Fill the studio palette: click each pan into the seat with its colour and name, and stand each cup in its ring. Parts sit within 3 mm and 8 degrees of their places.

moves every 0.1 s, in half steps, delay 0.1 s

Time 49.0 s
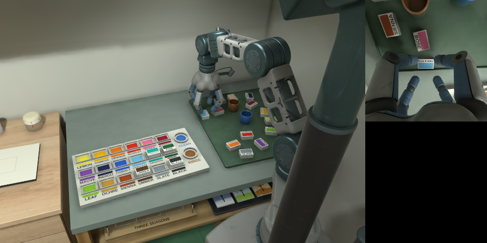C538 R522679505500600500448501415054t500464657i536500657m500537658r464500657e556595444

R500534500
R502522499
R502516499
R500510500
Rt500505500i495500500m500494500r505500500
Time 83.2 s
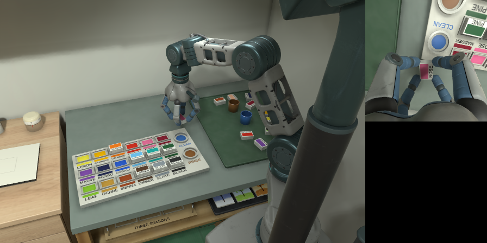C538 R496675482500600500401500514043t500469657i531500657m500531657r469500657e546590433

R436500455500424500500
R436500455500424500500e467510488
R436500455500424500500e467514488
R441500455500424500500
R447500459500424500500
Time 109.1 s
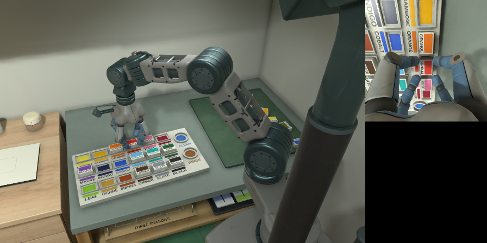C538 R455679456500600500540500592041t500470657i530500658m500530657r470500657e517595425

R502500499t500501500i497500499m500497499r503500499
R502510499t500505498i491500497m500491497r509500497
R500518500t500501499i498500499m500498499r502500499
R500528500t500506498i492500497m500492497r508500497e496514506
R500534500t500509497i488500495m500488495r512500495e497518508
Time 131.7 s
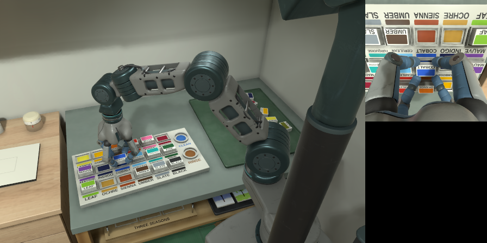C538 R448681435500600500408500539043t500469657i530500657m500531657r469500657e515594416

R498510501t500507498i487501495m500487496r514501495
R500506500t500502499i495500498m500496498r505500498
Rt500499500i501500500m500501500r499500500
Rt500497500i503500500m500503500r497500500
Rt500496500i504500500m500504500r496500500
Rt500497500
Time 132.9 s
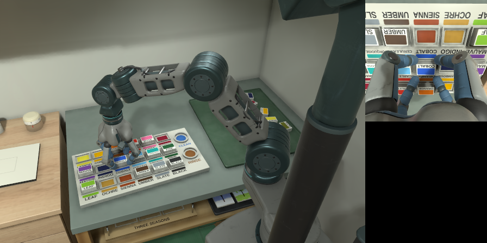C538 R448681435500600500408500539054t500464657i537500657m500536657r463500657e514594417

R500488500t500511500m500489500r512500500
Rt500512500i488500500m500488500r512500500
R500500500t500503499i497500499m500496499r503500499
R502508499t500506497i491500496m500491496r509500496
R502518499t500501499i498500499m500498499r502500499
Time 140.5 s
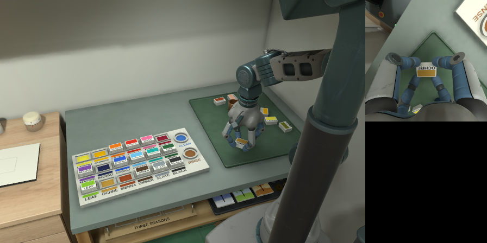C538 R547676448501600500472500596042t500470657i531500656m500531657r468500657e590577399

R374500461498470501500
R374500461499470503500
R376500460499472503500
R376500460499472503500
R374502461500472500500
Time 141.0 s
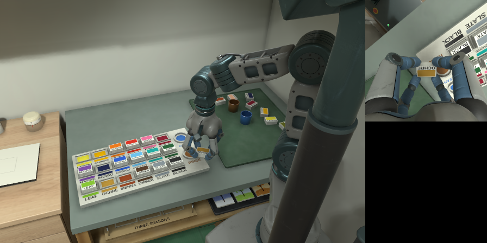C538 R513676437501600500447501585042t500470657i531500656m500531657r468500657e572577408

R374502461500472500500
R374500461501472502500e406518513
R374500461499472503500
R376500460499472503500
R372500462501472502500
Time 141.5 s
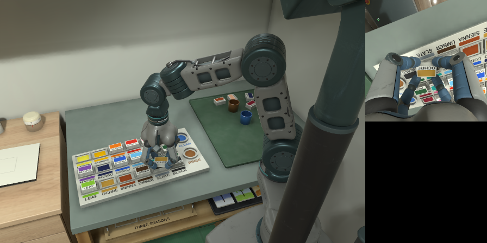C538 R480676426501600499427501568042t500470657i531500656m500531657r468500657e546581412

R374500461501472502500
R378500461501472502500
R391504467501472502500
R411504472501472502500
R439504482499480503500
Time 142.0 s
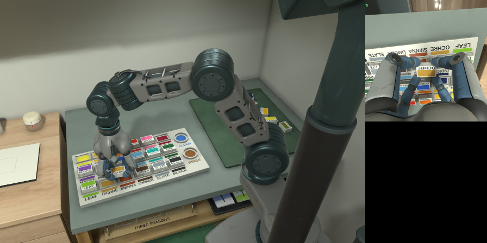C538 R448677416502600500412501547042t500470657i531500656m500531657r468500657e518589409

R463504489499488503500t500511496i484500494m499482492r519500492
R483502496501494502500m499482492
Rm499482492
Rm499482492
Rm499482493
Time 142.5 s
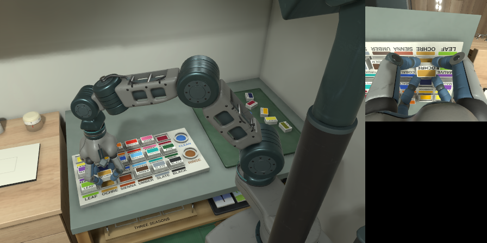C538 R441677413501600500408501539041t500470657i531500657m500531657r468500657e509592407

Rm499482493
Rm499482493
R502506499m499482492
R504516498501502502500m498482492
R504522498m498482493
R504522498m498482493
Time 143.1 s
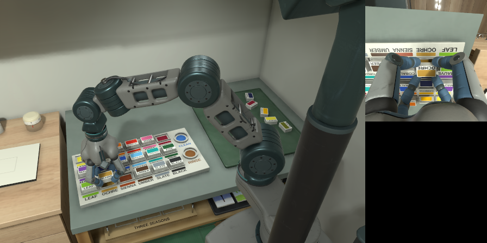C538 R441679413500600500408500540041t500470657i531500657m500531657r468500657e510592407

R502520499m498482493
R500514500m498482493
R500508500t500505498i492500497m499491496r510500496
R500504500500502500500t500500501i499500500m500499500r499500500
Rt500498500i502500500m500502500r498500500
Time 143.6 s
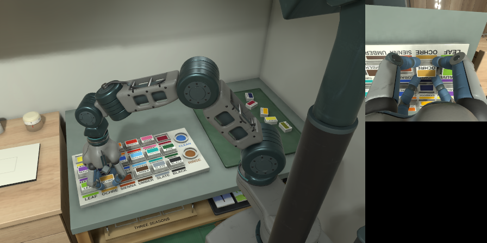C538 R441683413500600500408500540042t500470657i531500657m500532657r468500657e509593407

Rt500495500i504500500m500504500r496500500
R500502500i504500500
Rm500503500r497500500
Rt500498500r499500500
Rt500498500r499500500
R500490500i501500500m500501500
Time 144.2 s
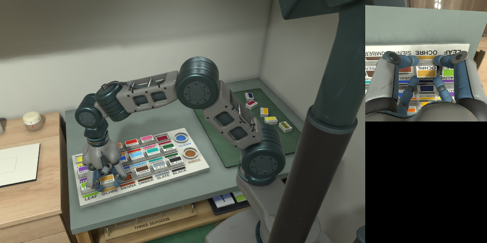C538 R441683413500600500409500541052t500465657i536500657m500536657r463500657e509593407

R500476500500498500500t500498500
R500472500t500510500i489500500m500489500r512500500
R500482500500498500500
R500492500500498500500t500511500i489500500m500488500r512500500
Ri496500500m500495500r505500500
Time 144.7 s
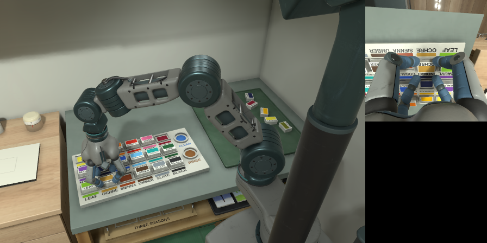C538 R441679413500600500408500540040t500471657i529500657m500530657r470500658e510592407

R500504500t500503499i495500498m500494498r506500498
R500514500t500503500i496500500m500496500r504500500
R500524500t500503501m500496501r504500501
R500530500i498500501m500498501r502500501
R500540500t500499500i501500500m500499500r501500500
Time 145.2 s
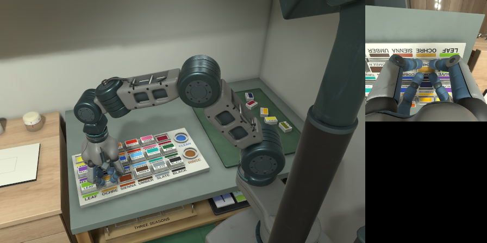C538 R441680413499600500408499539026t500477657i522500657m500522657r478500657e510592407

R500544500t500505498i493500497m500492496r509500496
R498534501t500510496i486500494m500485493r515500493
R498514501t500512495i483500492m500482491r519500491
R494496502m500487494r513500494
R496480502i493500496m500493496r507500496
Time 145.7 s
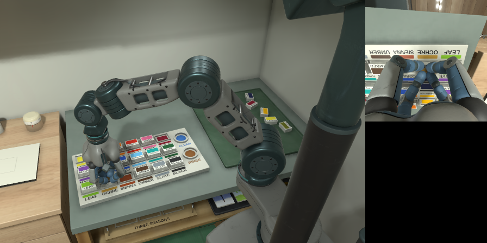C538 R442681413501600500408500539008t500484653i512500653m500511653r490500652e509592407

R503472501t500500501i497500498m500496498r503500498
R501478502t500491503i508500502m500507502r492500502
R498488501t500481505i521500505m500521505r478500505
Rt500479504i524500505m500524505r475500505
hold
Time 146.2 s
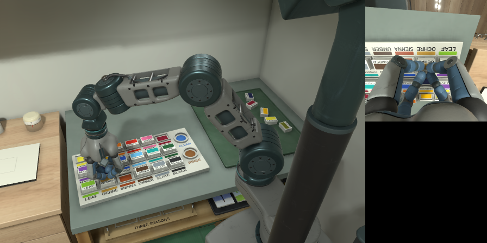C538 R441676413500600500408500539020t500478656i517500654m500517654r483500654e511591407

Rm500510501
hold
R502490499i502500500
R502472499
R507460506500502500500
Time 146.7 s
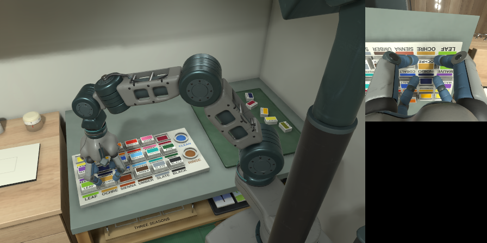C538 R441675413500600500408500539053t500464658i536500657m500536658r464500658e511591406

R517460515500508500500
R536470535500518500500e537492517
R560480557500528500500
R580488575497536499500
R590494582497538499500
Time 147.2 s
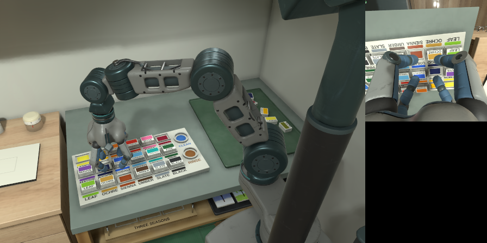C538 R449667420499600501414499551053t500464658i536500657m500536658r464500658e519588409

R592500588500538500500
R595500589500538500500
R595500589499538498500
R595500591499538498500
R595500589502538499500
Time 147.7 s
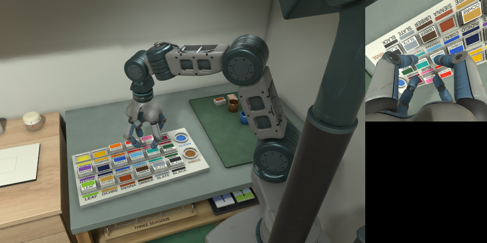C538 R473666444499600500437500577053t500464658i536500657m500536658r464500658e538583417

R595500589502538499500
R595500589500538500500
R595500589500538500500
R595500589499536498500
R595500589499536498500
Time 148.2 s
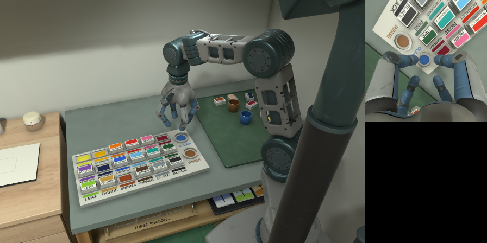C538 R498666468499600500468500595053t500464658i536500657m500536658r464500658e552582423

R593500589502538499500
R595500589502538499500e534516536
R595502589502538499500
R595504589500538500500
R592506588500538500500
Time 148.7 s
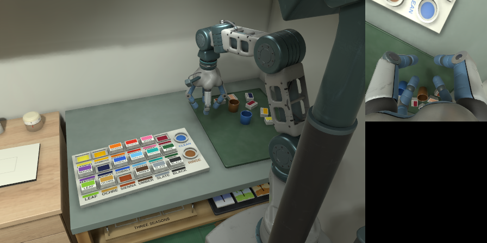C538 R524666492500600500502500600053t500464658i536500657m500536658r464500658e561585432

R595512589502538499500
R595516589502538499500
R595520589502538499500
R593522589502536499500
R593524589502536499500
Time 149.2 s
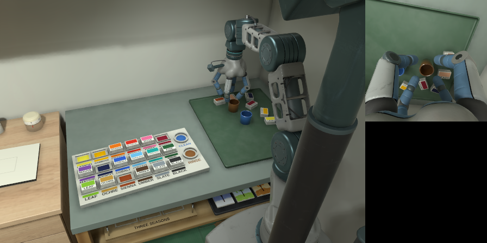C538 R549670516499600499537501593053t500464658i536500657m500536658r464500658e567593447

R586524584502538499500
R575524573502538499500
R555522555502532499500
R534518536502522499500
R517512519502512499500
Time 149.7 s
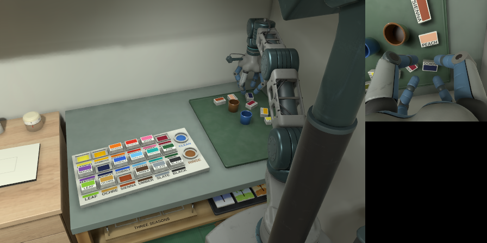C538 R570676536499600499565501576053t500464658i536500657m500536658r464500658e573612464

hold
R499500503500502500500
hold
hold
hold
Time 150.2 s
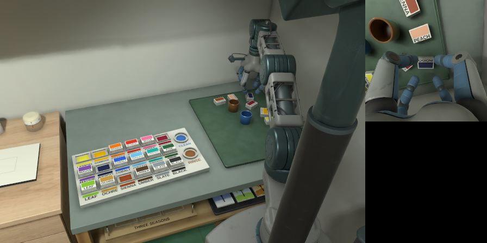C538 R572677538500600500570500572053t500464658i536500657m500536658r464500658e573617467

hold
R502516499
R504530498501500497500
R504534498
R499530498
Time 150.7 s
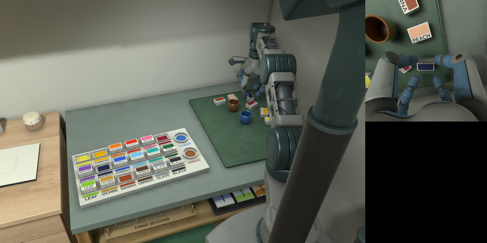C538 R573681538501600500570500572053t500464658i536500657m500536658r464500658e573616466

R499524498
R500516500
R498508501
R500506500t500506500i495500500m500495500r506500500
R500502500
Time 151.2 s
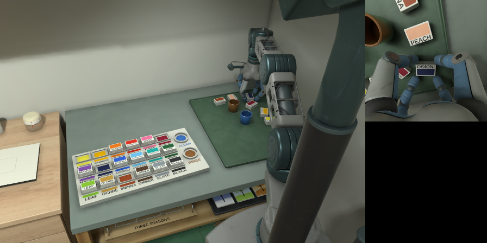C538 R573686538501600500570499572053t500464658i536500657m500536658r464500658e573616466

Rt500506500m500495500
Rt500502500i499500500m500499500r501500500
Rt500506498i493500498m500492497r508500497
Rt500510496i486500495m500485494r516500494
R500496500t500514494i481500492m500480492r520500491
R500480500m500482493
